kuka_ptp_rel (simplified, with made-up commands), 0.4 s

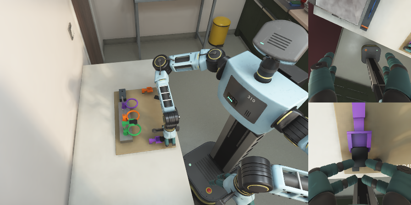R joints 68 47 -95 114 -113 79 4, 383 -152 28, -2 -3 -100, -39 -92 3, 19, tips 19 -17 109, 19 18 110, -19 12 107, -19 -12 107. L joints 134 56 -114 102 -64 98 -47, 442 266 355, 0 0 -100, 0 -100 0, 112, tips 19 66 131, 19 -66 131, -19 -66 131, -19 66 131. Torso joints 780. Base. Camera 741 283 1066, -32 -53 -78, -86 52 0

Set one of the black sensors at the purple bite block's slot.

R: PTP_REL {A1 0.02, A2 -0.06, A3 0.05, A4 -0.08, A5 0.06, A6 0.04, A7 -0.05}
R: GRIP(21.5)
R: SET_thumb({thumb_x 0.0, thumb_y -6.6, thumb_z 2.8})
R: SET_index({index_x 0.0, index_y 9.9, index_z 4.0})
R: SET_middle({middle_x 0.0, middle_y 2.3, middle_z 0.5})
R: SET_ring({ring_x 0.0, ring_y -2.6, ring_z 0.5})
